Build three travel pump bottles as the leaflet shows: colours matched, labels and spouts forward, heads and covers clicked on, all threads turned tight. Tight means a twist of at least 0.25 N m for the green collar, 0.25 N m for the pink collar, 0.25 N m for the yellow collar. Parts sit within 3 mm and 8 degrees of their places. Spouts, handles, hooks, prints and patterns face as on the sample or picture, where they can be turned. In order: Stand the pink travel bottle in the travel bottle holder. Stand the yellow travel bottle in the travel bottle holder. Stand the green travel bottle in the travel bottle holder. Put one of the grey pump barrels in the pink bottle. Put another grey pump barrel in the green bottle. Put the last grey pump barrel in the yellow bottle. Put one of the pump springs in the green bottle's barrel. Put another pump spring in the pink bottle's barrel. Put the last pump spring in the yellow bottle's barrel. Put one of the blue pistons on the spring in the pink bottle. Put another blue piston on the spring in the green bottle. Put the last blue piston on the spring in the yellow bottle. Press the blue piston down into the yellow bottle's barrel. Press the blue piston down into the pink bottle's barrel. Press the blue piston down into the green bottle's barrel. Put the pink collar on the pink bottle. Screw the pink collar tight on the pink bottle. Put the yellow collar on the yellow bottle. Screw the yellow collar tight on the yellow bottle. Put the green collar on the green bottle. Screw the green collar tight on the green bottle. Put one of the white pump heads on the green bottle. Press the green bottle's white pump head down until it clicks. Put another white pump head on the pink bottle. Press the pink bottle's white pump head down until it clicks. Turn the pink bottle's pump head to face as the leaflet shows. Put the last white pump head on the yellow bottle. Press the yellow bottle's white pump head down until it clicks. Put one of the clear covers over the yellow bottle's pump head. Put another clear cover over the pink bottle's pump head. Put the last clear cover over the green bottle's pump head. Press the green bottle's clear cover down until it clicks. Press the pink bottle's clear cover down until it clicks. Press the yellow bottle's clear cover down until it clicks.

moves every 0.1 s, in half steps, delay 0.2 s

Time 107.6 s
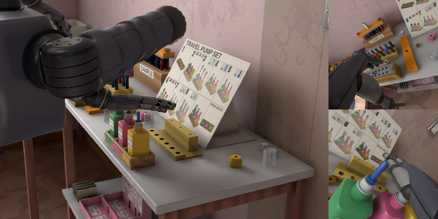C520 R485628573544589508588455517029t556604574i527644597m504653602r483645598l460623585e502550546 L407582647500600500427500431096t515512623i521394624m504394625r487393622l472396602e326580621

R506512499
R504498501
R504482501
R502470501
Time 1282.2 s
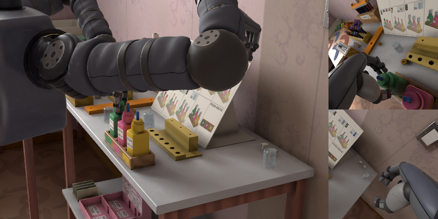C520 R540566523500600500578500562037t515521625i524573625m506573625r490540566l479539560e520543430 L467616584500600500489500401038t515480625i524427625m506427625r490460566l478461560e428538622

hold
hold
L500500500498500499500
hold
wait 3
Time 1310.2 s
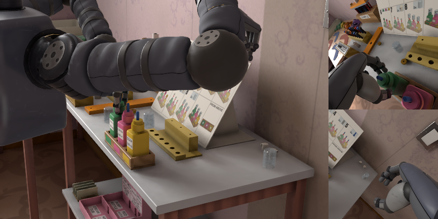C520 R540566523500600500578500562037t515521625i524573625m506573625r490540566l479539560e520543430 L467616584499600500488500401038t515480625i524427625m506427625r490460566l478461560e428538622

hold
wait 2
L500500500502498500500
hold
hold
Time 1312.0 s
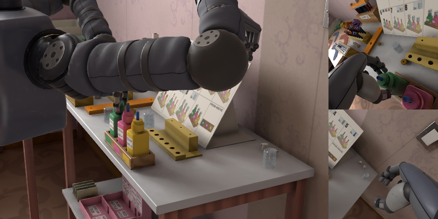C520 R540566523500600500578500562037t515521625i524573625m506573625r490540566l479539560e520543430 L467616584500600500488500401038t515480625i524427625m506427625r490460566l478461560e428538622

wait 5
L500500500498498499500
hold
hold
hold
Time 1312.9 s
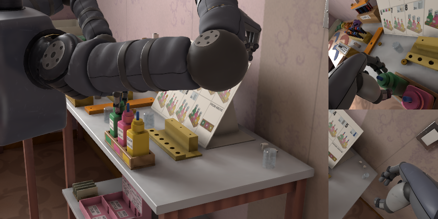C520 R540566523500600500578500562037t515521625i524573625m506573625r490540566l479539560e520543430 L467616584500600500489500401038t515480625i524427625m506427625r490460566l478461560e428538622

hold
hold
L500500500502502500500
hold
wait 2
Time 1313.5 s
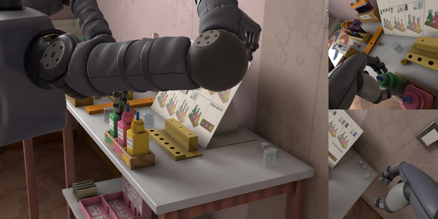C520 R540566523500600500578500562037t515521625i524573625m506573625r490540566l479539560e520543430 L467616584500600500488500401038t515480625i524427625m506427625r490460566l478461560e428538622

hold
L498498500
L498498499498500500500
hold
L500500500
hold
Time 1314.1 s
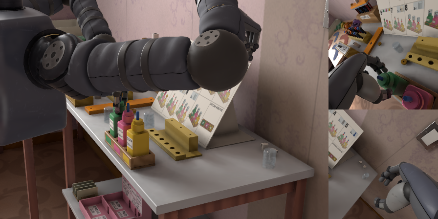C520 R540566523500600500578500562037t515521625i524573625m506573625r490540566l479539560e520543430 L467616584500600500488500401038t515480625i524427625m506427625r490460566l478461560e427538622

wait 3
L500500500500498502500
hold
hold
L500500500
hold
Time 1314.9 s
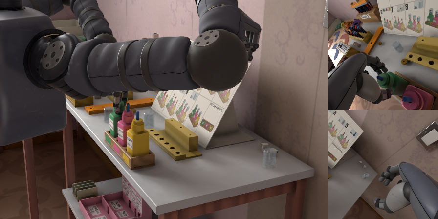C520 R540566523500600500578500562037t515521625i524573625m506573625r490540566l479539560e520543430 L467616584499600500489500401038t515480625i524427625m506427625r490460566l478461560e428538622

hold
hold
hold
L500502502501502498500
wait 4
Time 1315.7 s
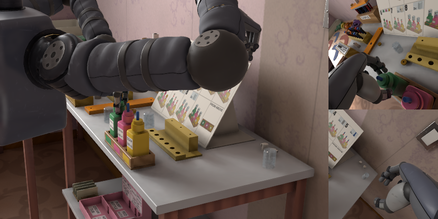C520 R540566523500600500578500562037t515521625i524573625m506573625r490540566l479539560e520543430 L467616584500600500488500401038t515480625i524427625m506427625r490460566l478461560e428538622

hold
L498498500
L498498499
hold
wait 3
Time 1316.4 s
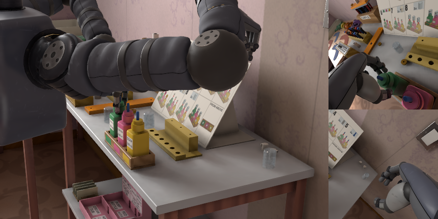C520 R540566523500600500578500562037t515521625i524573625m506573625r490540566l479539560e520543430 L467616584500600500488500401038t515480625i524427625m506427625r490460566l478461560e428538622

hold
hold
L500500500498498500500
hold
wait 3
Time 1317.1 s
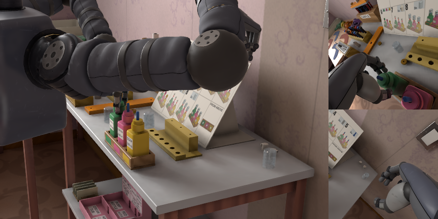C520 R540566523500600500578500562037t515521625i524573625m506573625r490540566l479539560e520543430 L467616584500600500489500401038t515480625i524427625m506427625r490460566l478461560e428538622

L500500502
L500500502502502501500
hold
L500500500500500500500
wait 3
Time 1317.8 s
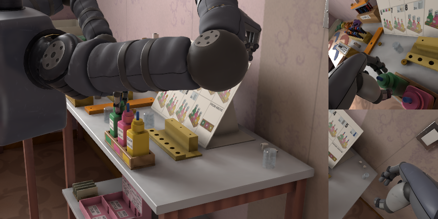C520 R540566523500600500578500562037t515521625i524573625m506573625r490540566l479539560e520543430 L467616584500600500489500401038t515480625i524427625m506427625r490460566l478461560e428538622

hold
L500500498
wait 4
L498498500500500498500
hold
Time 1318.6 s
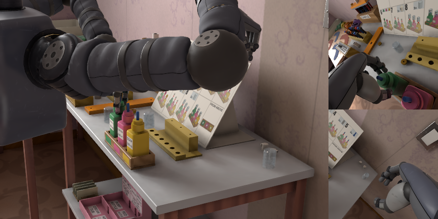C520 R540566523500600500578500562037t515521625i524573625m506573625r490540566l479539560e520543430 L467616584500600500489500401038t515480625i524427625m506427625r490460566l478461560e428538622

hold
hold
hold
hold
L500500500
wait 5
L500502500500502502500
hold
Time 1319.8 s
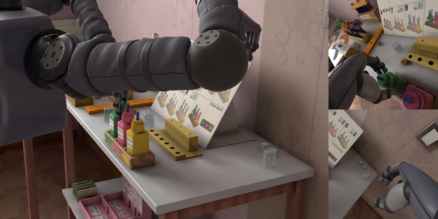C520 R540566523500600500578500562037t515521625i524573625m506573625r490540566l479539560e520543430 L467616584500600500489500401038t515480625i524427625m506427625r490460566l478461560e427538622

hold
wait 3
L500498500500498500500
hold
hold
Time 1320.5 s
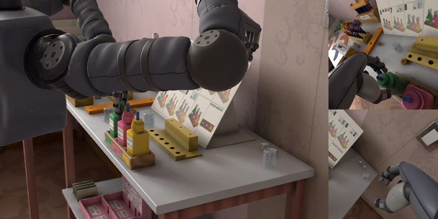C520 R540566523500600500578500562037t515521625i524573625m506573625r490540566l479539560e520543430 L467616584500600500488500401038t515480625i524427625m506427625r490460566l478461560e428538622

hold
hold
hold
L500500500500500498500
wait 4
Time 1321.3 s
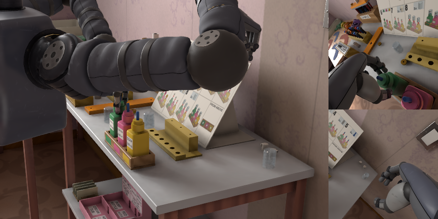C520 R540566523500600500578500562037t515521625i524573625m506573625r490540566l479539560e520543430 L467616584500600500489500401038t515480625i524427625m506427625r490460566l478461560e428538622

L498500500
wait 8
L500500500500502502500
hold
hold
hold
hold
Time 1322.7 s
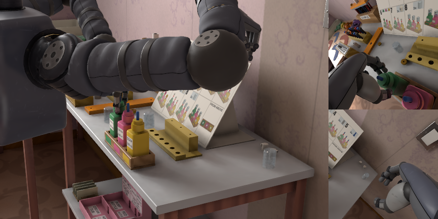C520 R540566523500600500578500562037t515521625i524573625m506573625r490540566l479539560e520543430 L467616584500600500488500401038t515480625i524427625m506427625r490460566l478461560e428538622

hold
hold
hold
L500500498500498498500
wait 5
L500500502
hold
L500498502500500502500
hold
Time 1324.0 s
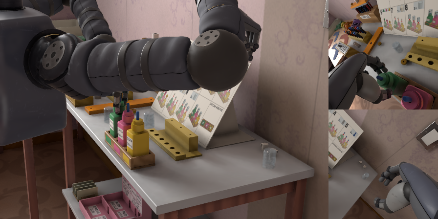C520 R540566523500600500578500562037t515521625i524573625m506573625r490540566l479539560e520543430 L467616584500600500489500401038t515480625i524427625m506427625r490460566l478461560e428538622

hold
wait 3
L500502498
L500502498500502498500
hold
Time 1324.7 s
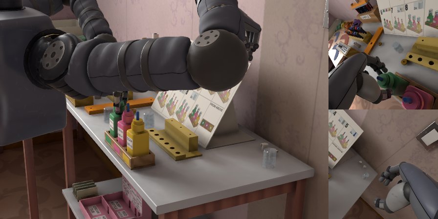C520 R540566523500600500578500562037t515521625i524573625m506573625r490540566l479539560e520543430 L467616584499600500489500401038t515480625i524427625m506427625r490460566l478461560e428538622

L498500500
hold
hold
hold
hold
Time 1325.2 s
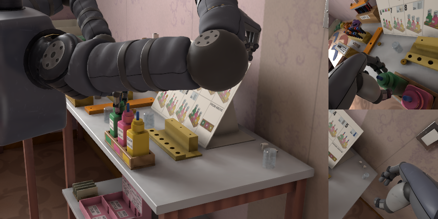C520 R540566523500600500578500562037t515521625i524573625m506573625r490540566l479539560e520543430 L467616584500600500488500401038t515480625i524427625m506427625r490460566l478461560e427538622

L500500500500498500500
L500498502
hold
hold
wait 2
